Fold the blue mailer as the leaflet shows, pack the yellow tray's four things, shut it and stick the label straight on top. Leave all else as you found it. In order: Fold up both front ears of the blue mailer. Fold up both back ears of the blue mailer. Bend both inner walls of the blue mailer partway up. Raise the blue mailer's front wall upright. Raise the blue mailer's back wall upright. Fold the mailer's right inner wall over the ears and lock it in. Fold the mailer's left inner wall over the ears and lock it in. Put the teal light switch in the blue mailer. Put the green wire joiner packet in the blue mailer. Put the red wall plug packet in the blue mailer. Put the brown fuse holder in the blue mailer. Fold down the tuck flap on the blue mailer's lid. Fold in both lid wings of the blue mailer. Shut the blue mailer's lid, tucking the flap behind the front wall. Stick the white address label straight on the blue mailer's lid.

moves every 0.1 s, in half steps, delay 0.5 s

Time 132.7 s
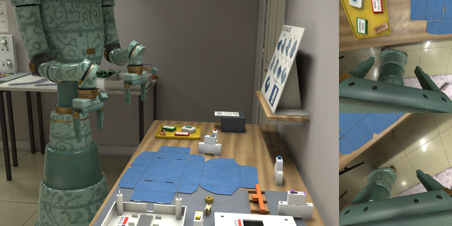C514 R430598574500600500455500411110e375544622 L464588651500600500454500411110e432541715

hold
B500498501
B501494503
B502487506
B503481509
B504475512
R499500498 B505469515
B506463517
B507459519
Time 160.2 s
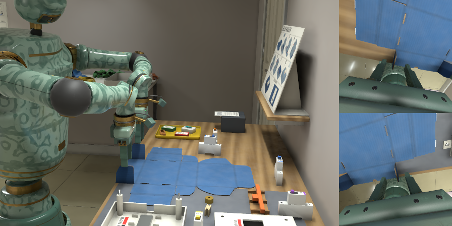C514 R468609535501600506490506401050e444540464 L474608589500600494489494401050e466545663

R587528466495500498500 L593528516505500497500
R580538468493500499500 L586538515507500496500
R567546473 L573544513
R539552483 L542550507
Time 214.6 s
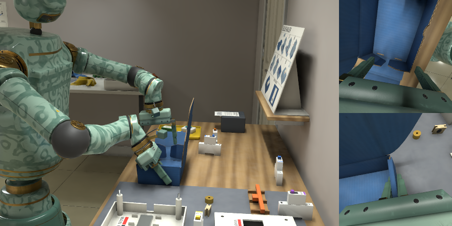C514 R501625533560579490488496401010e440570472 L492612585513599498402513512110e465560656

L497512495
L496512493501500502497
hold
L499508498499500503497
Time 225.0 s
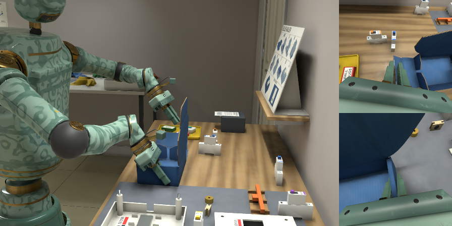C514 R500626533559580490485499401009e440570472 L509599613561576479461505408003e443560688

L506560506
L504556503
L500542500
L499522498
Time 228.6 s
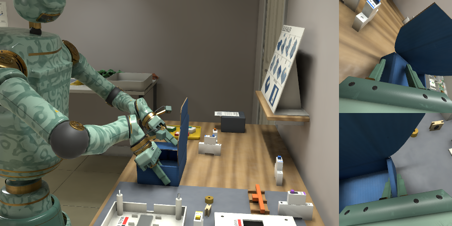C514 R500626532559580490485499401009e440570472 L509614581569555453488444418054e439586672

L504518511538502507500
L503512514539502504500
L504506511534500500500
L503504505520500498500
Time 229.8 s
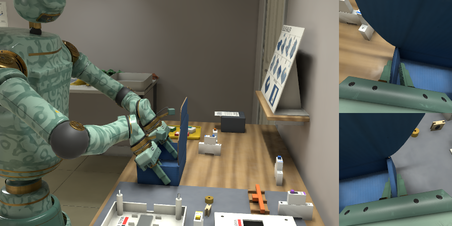C514 R500626533560580491485499401009e440570472 L509622585563577494484505401013e452583656

hold
L500508496504498500508
L501514497
L499518498506498499500
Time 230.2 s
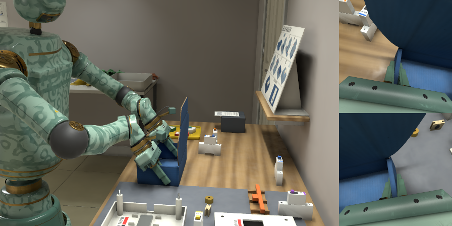C514 R500626533560580491485500401009e440570472 L509621585563577493484504401008e452583657

L499520498506498499508
L499526498504498500500
L499532498503500501508
L499536498
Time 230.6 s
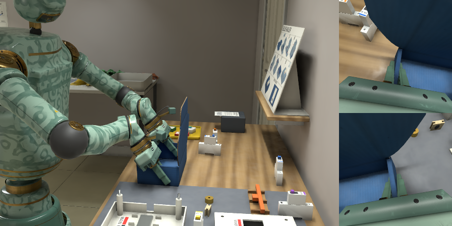C514 R500625533560580491485500401009e440570472 L510621585563577493484504401009e452583657

L501536497503500501508
L504534498
L504530498501500497508
hold
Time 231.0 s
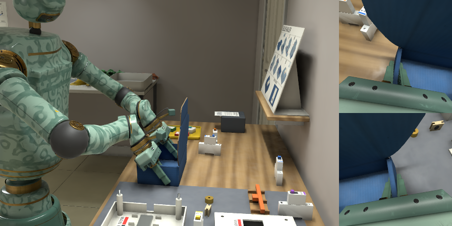C514 R500626533560580490485499401009e440570472 L510623585564577494485505401011e452583656

L504526498502500495500
hold
hold
hold
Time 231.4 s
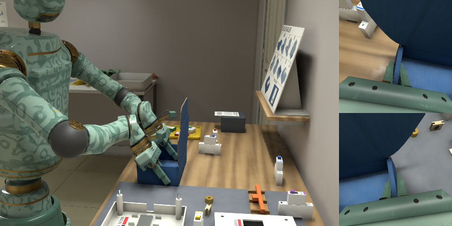C514 R500626533560580490485499401009e440570472 L509625585562579495484506401012e452584656

R501510497497500490517 L503514496497500495514
R500502496 L502502495493500495500
R501492497 L503490494493500495500
R499482498501500493500 L504480495494498494500e503492505
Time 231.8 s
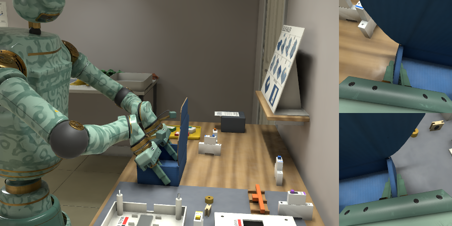C514 R500626533560580490485499401009e440570472 L509625585561579495484506401012e452584656

R500484500 L501482497
R500492500
hold
hold
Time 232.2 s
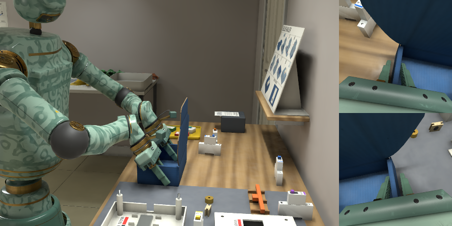C514 R500625532560579489485498401026e440570472 L509625585560579493484504401026e451584656

L500500500
hold
hold
R497500499 L498500501
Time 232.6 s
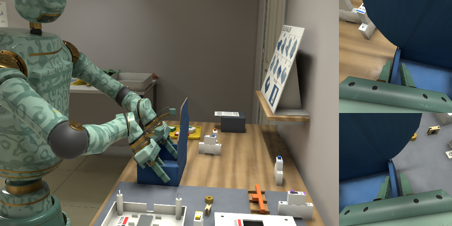C514 R500623532562578490485499401026e440570471 L509622584562578492485502401026e452583657

hold
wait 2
R502504504502502499508 L498504501498502501508
R503502505 L496502502496502500500
R498476505e507488501 L495478503
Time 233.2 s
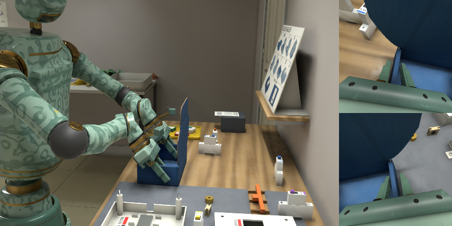C514 R500622532563577490485499401026e439570471 L509622584563578492485502401026e452583657

R493446504499500498506e510474492 L495450503500500500506
R489428497499496498500e507466483 L491430505500504500500
R486428492500490500500 L490428510501508502500
R484450484499478503500 L491450521501520502500
R484474475500468504500 L493474529502530504500
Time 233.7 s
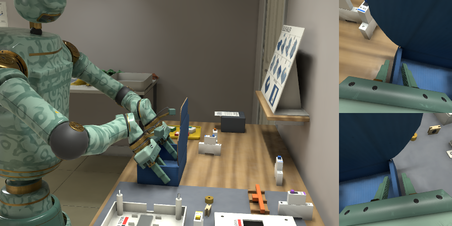C514 R501622533563577490484500401034e440570472 L509622585562578490484500401034e451583658

R483486468500464504500 L495486532500536504500
R483486468499464503500 L493488533500536504500
R483486468499462503500 L491488534502536504500
R483486468500462504510 L494486535502536504510
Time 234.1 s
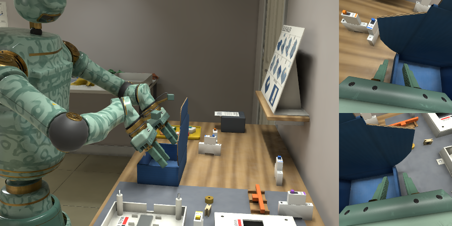C514 R498608532564577493490500401040e441564468 L507608586561578487479500402040e454578661

R484488470497468511500 L496486534504532507500
R485490472492472518500 L497488531508528511500
R487490473489474522500 L496490530515526515500
R486490474487478526500 L497492529519522519500
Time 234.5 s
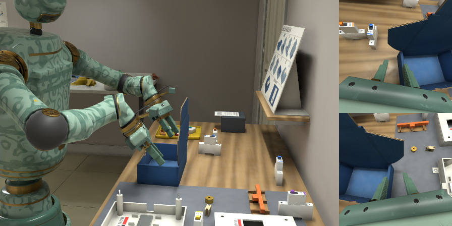C514 R494604525561579510517499401040e432558455 L506604594553580472454500411040e450571674

R486490474486478528500 L497492529523520522500
R489490476486480528500 L497492529523520522512
R491490480487484523500 L500492534519518519500
R490492482489486517500 L503494544519512517500
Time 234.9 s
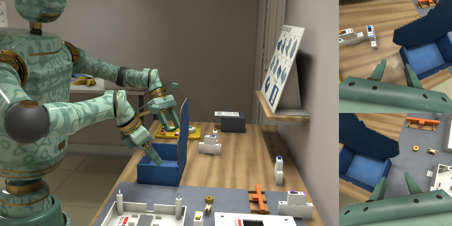C514 R491602519549585521540499408050e424552447 L505602601540584465434500425050e446565682

R492496490494492510500 L513498570510498510500
L525504596505486504500
L530508609503480501500
L533510610500478500500
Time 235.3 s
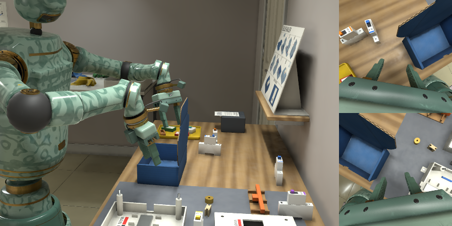C514 R489599513528594518554500416050e426545447 L504600607521594474423500436062e451558681

R500500500 L533510607500478500500
L532508608502478499500
L533510610502478499500
L533510610502478499500
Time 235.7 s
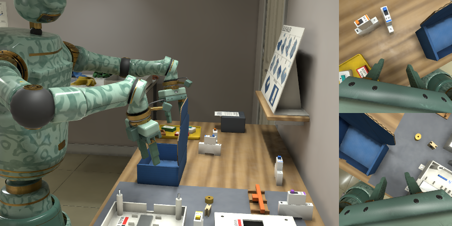C514 R488599511521597515558500419050e428543448 L508600625515597481425499434062e449554684

L532518608502480499500
L528530601502482499500
L520550574
L511562542
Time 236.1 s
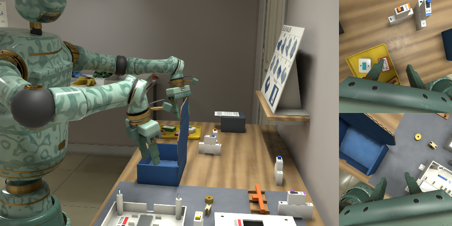C514 R488599511521597515558500419050e428543449 L516602649518597484437499422062e442553691

L504544516
L501516502
hold
hold
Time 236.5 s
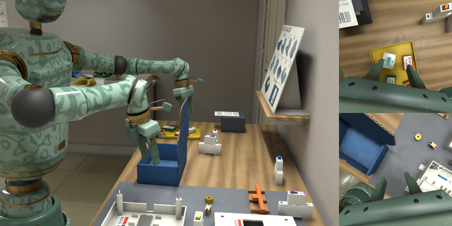C514 R488599511521597515558500419050e428543449 L522608671520597487449499414062e440553692

hold
hold
L499498498
hold
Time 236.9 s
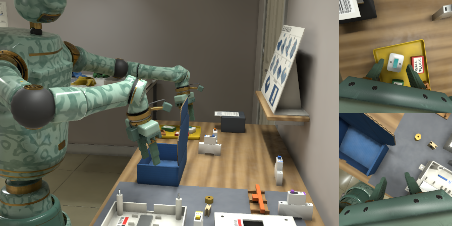C514 R488599511521597515558500419050e428543449 L523615675520597487449499414062e440556691

hold
L496508497
L494520497
L493530499
L495534498500500500497
L497532499
L497528499
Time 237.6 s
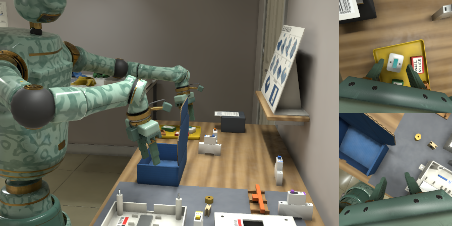C514 R488599511521597515558500419050e428543449 L523615674520597487449499414062e440556691

L497516499499500498496
hold
L500500500500500500497
L500498500
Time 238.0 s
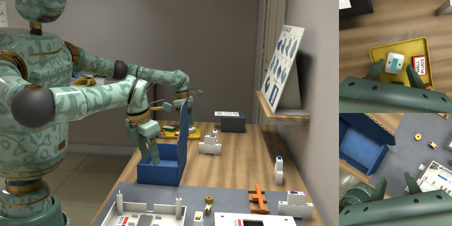C514 R488599511521597515558500419050e428543449 L522621674520597487449499414062e440559691

L500498500500500500497
hold
L497500499500500500497
hold
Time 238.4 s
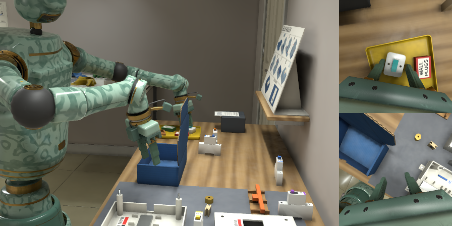C514 R488599511521597515558500419050e428543449 L522625674521597487449499414058e440560690

L500498500500500500497
hold
L500498500500500500497
L498494501
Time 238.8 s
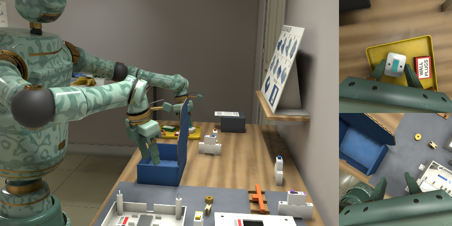C514 R488599511521597515558500419050e428543449 L522625674521597487449499414051e440560690

L500472500
L500446500500500500496
L499424494500500500508
L497414486
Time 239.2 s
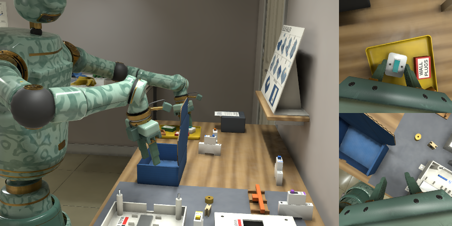C514 R488599511521597515558500419050e428543449 L522625674521597487449499414046e440560690

L491430462500496500500e500468509
L484454433500494500500
L478476409500492500500
L473492396498490501500
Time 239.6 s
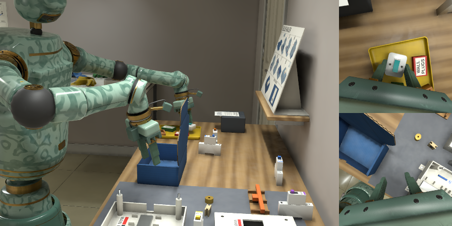C514 R488599511521597515558500419050e428543449 L522619674521597487449499414046e440558691

L470498391498490501500
L470498391498492501500
L473498392498490501500
L473500392500490500500
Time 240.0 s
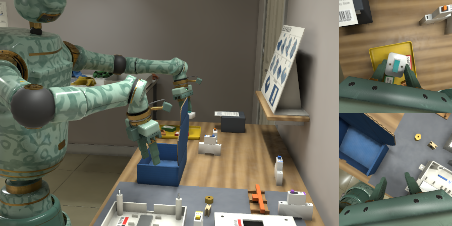C514 R488599511521597515558500419050e428543449 L520605665521597488451500413046e439552693

L473498392500490500500
L473496392498490501500
L475498388498490501500
L481498390500490500500
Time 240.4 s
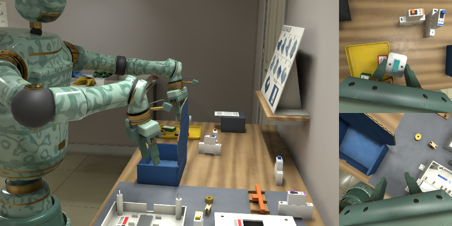C514 R488599511521597515558500419050e428543449 L514604642522597490458500409046e443553690

L484498390500490500500
L487498389500490500500
L489498388500490500500
L489498388499490498500
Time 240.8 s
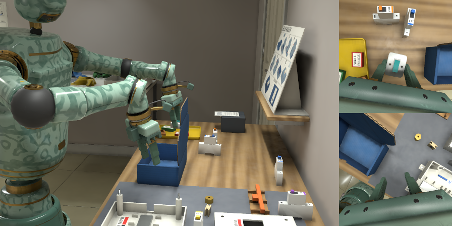C514 R488599511521597515558500419050e428543449 L508604618523597491465500406046e452555680

L490498389499490498500
L490500389498490501500
L490502389498490501500
L490508394499492498500
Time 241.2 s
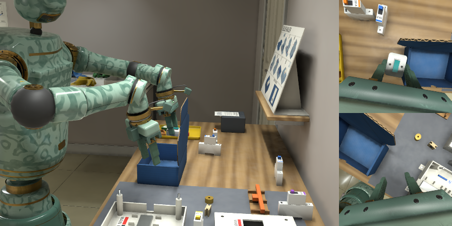C514 R488599511521597515558500419050e428543449 L505604594523597494472500404046e463556663

L491534405
L492562422
L495580457497500499500
L498580488
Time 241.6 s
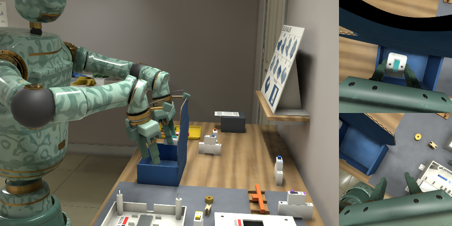C514 R488599511521597515558500419050e428543449 L503604569523597496480500402046e470555640

L498562501
L498538505
L499518503
L499506503
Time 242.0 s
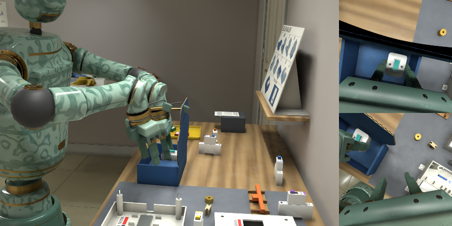C514 R488599511521597515558500419050e428543449 L501611548524597497484501401046e469558619

hold
hold
hold
hold
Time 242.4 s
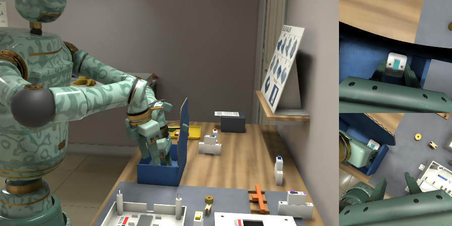C514 R488599511521597515558500419050e428543449 L501625546524597496484500401046e466565617

hold
hold
hold
L498498501500500500511
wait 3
L501488502
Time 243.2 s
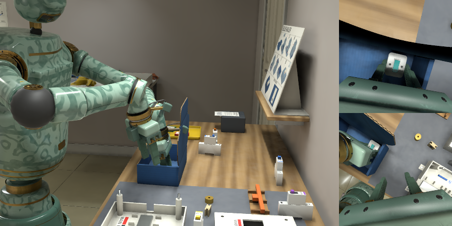C514 R488599511521597515558500419050e428543449 L501626546524597496484500401046e466566617

L501470502
L500446500
L499426498
L500420512
L499430532
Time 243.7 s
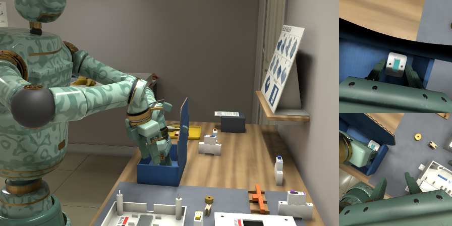C514 R488599511521597515558500419050e428543449 L501626546524597496484500401057e466566617

L500454562501504502500
L500480591501506502500
L500496609500508500500
L500500616500508500500
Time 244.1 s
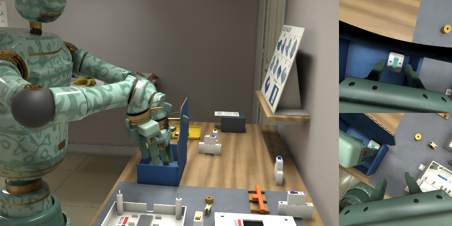C514 R488599511521597515558500419050e428543449 L501615546524597496484500401057e468560618

L499500615501508502500
L499502615501508502500
L499502615501506502500
L499502615503506501500
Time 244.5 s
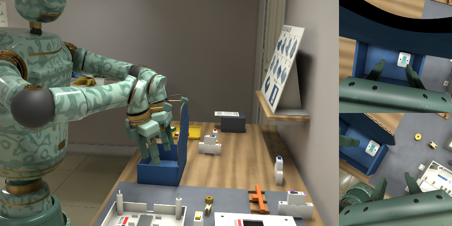C514 R488599511521597515558500419050e428543449 L501604559524597495482500402057e471555632

L500500614500508500500
L500500614500508500500
L499500615501508502500
L498500613501506502500
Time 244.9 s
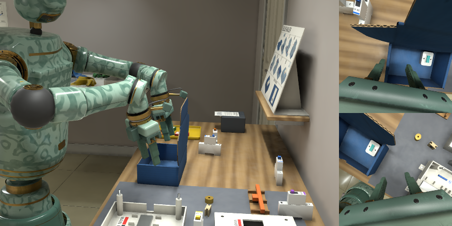C514 R488599511521597515558500419050e428543449 L501604584524597493476499403057e466555656

L499498612502506499500
L499498612502508499500
L500500614500508500500
L499500612500506500500
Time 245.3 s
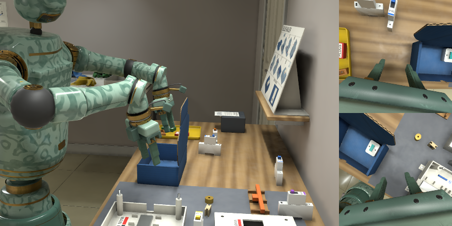C514 R488599511521597515558500419050e428543449 L501604609524597492470499405057e455555677

L499498612500506500500
L499498612500508500500
L499504612502508499500
L499514612503506501500
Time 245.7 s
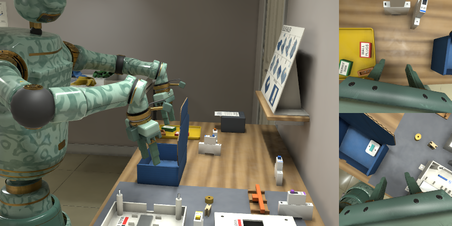C514 R488599511521597515558500419050e428543449 L501604634523597491465500406057e440551693

L500532591
L498554556500502500500
L496550527
L499524510
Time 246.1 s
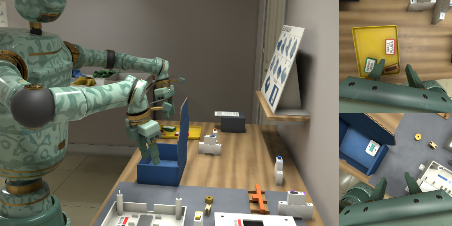C514 R488599511521597515558500419050e428543449 L501604658522597489460499409057e427546701

L498504501502500499500
hold
hold
hold
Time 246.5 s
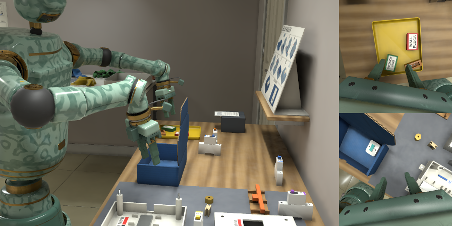C514 R488599511521597515558500419050e428543449 L501611678521597488457499410057e421545704

hold
L501498497
hold
hold
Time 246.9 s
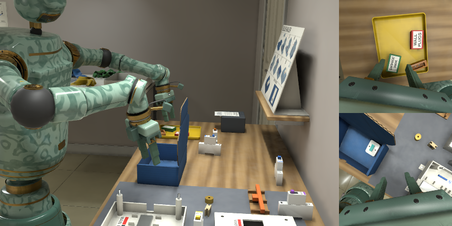C514 R488599511521597515558500419050e428543449 L501614679522597489456500410057e421545704

hold
L500512500
L500524500
L501534497
L501538497500500500497
L498536501500502500496
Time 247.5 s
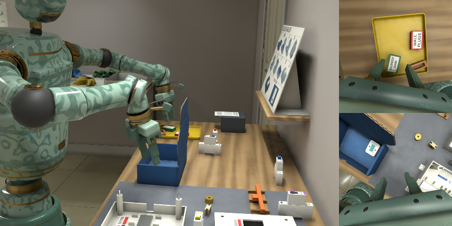C514 R488599511521597515558500419050e428543449 L501614679522597489457500410057e421546704

L498530501500500500497
L500518500
L499506498500500500497
hold
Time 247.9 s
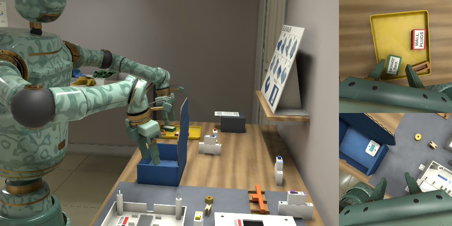C514 R488599511521597515558500419050e428543449 L501619678522597489456500410057e422547703

L498498501500500500497
hold
L500498500500500500497
hold
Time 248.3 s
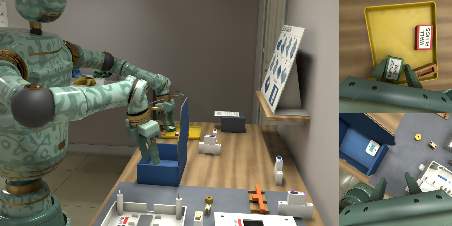C514 R488599511521597515558500419050e428543449 L501626678521597489456499410050e423550702

L500488500499500498497
L500464500
L499438498
L501420493501500502497
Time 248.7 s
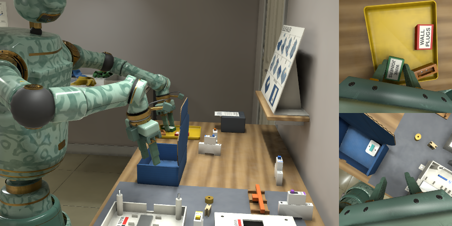C514 R488599511521597515558500419050e428543449 L501626678521597489456499410044e423550702

L502418478
L503438451500496500500
L504460425500494500500
L504482402500492500500
